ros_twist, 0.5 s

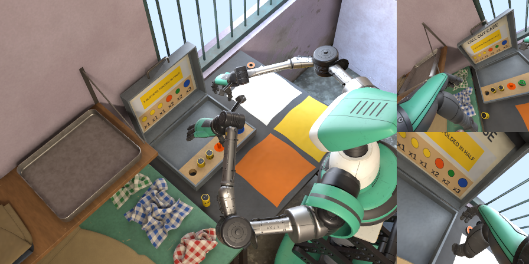R 668 -256 114, 0 0 -100, 96 -28 0, 60, tips 15 9 124, 24 84 126, 7 85 125, -10 40 66, -21 39 59. L 512 124 395, 0 0 -100, -100 0 0, 96, tips 15 12 123, 21 -106 124, 4 -106 125, -13 -107 122, -28 -104 102. Base. Camera 13 838 1751, 33 -44 -83, -87 -48 -10

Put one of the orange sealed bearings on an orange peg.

right_twist: {linear: {x: 0.057, y: -0.152, z: -0.030}, angular: {x: 0.00, y: 0.00, z: 0.00}}
right_gripper: {position: 0.060}
right_thumb: {thumb_x: 0.000, thumb_y: 0.000, thumb_z: 0.000}
right_index: {index_x: 0.000, index_y: 0.000, index_z: 0.000}
right_middle: {middle_x: 0.000, middle_y: 0.000, middle_z: 0.000}
right_ring: {ring_x: 0.000, ring_y: 0.000, ring_z: 0.000}
right_little: {little_x: 0.000, little_y: 0.000, little_z: 0.000}
left_twist: {linear: {x: 0.000, y: 0.000, z: 0.000}, angular: {x: 0.00, y: 0.00, z: 0.00}}
left_gripper: {position: 0.096}
left_thumb: {thumb_x: 0.000, thumb_y: 0.000, thumb_z: 0.000}
left_index: {index_x: 0.000, index_y: 0.000, index_z: 0.000}
left_middle: {middle_x: 0.000, middle_y: 0.000, middle_z: 0.000}
left_ring: {ring_x: 0.000, ring_y: 0.000, ring_z: 0.000}
left_little: {little_x: 0.000, little_y: 0.000, little_z: 0.000}
cmd_vel: {linear: {x: 0.000, y: 0.000}, angular: {z: 0.000}}
